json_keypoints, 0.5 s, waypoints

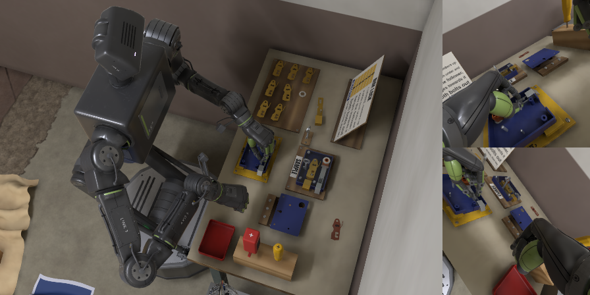R 375 -106 91, 0 -1 -100, 91 41 -1, 0, tips 21 44 80, 18 47 124, 6 44 74, -10 40 66, -22 39 60. L 400 97 39, 22 -32 -92, -94 17 -28, 0, tips 15 -36 124, 16 -56 126, 6 -44 71, -10 -41 63, -22 -40 57. Base. Camera 669 -725 1755, -22 42 -88, 94 33 -7
{"right": {"points": [375.3, -105.0, 210.8, 365.6, -109.7, 90.9, 383.9, -101.5, 90.7], "thumb": [21.2, 44.3, 80.5], "index": [17.8, 46.6, 124.1], "middle": [6.0, 43.8, 74.4], "ring": [-9.9, 40.1, 66.5], "little": [-22.1, 38.6, 59.6]}, "left": {"points": [374.5, 134.8, 149.5, 390.9, 98.4, 35.8, 409.8, 94.9, 41.5], "thumb": [15.0, -35.9, 123.9], "index": [16.1, -55.6, 126.0], "middle": [5.9, -43.9, 70.7], "ring": [-9.7, -40.8, 62.5], "little": [-21.6, -40.0, 56.9]}, "base": [0.0, 0.0, 0.000]}

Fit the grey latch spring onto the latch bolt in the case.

{"right": {"points": [375.0, -105.3, 210.8, 365.4, -110.1, 90.9, 383.6, -101.9, 90.8], "thumb": [21.1, 44.5, 80.5], "index": [17.6, 47.6, 125.0], "middle": [6.0, 43.8, 74.3], "ring": [-10.0, 40.2, 66.6], "little": [-21.8, 38.8, 59.6]}, "left": {"points": [370.0, 135.3, 147.1, 392.3, 95.6, 35.7, 412.0, 96.5, 41.1], "thumb": [15.3, -37.7, 123.5], "index": [16.4, -52.9, 125.2], "middle": [5.8, -43.8, 71.4], "ring": [-9.8, -41.0, 63.2], "little": [-21.2, -39.8, 57.8]}, "base": [0.2, -0.1, 0.000]}
